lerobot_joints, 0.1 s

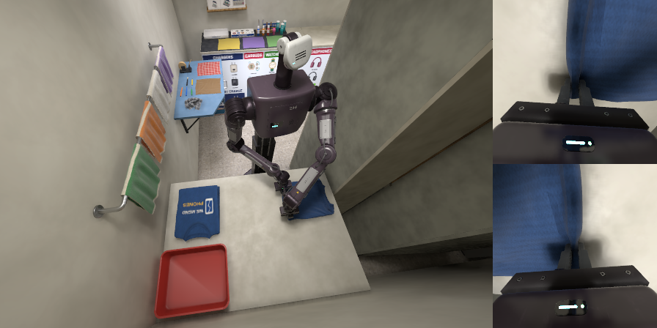R joints -10 5 -43 89 3 -69 47, 301 27 19, 9 14 -99, -12 -98 -15, 12. L joints 63 -8 -121 44 -58 -9 -37, 468 8 20, 7 13 -99, 12 98 14, 15. Torso joints 915. Base. Camera 727 -319 1212, -51 10 -85, 23 97 -2
{"right_j1.pos": -10.4, "right_j2.pos": 5.4, "right_j3.pos": -43.2, "right_j4.pos": 89.5, "right_j5.pos": 2.9, "right_j6.pos": -69.3, "right_j7.pos": 47.3, "right_grip.pos": 11, "left_j1.pos": 63.1, "left_j2.pos": -8.0, "left_j3.pos": -120.6, "left_j4.pos": 44.4, "left_j5.pos": -57.7, "left_j6.pos": -8.9, "left_j7.pos": -37.4, "left_grip.pos": 14, "t1.pos": 915.3, "forward.pos": 0.0, "left.pos": 0.0, "turn_left.pos": 0.0}

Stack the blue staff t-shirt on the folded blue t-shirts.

{"right_j1.pos": -9.8, "right_j2.pos": 5.0, "right_j3.pos": -44.1, "right_j4.pos": 88.3, "right_j5.pos": 3.5, "right_j6.pos": -68.8, "right_j7.pos": 47.6, "right_grip.pos": 6, "left_j1.pos": 63.1, "left_j2.pos": -6.7, "left_j3.pos": -120.7, "left_j4.pos": 45.2, "left_j5.pos": -57.0, "left_j6.pos": -8.7, "left_j7.pos": -37.9, "left_grip.pos": 7, "t1.pos": 914.5, "forward.pos": 0.0, "left.pos": -0.1, "turn_left.pos": 0.0}
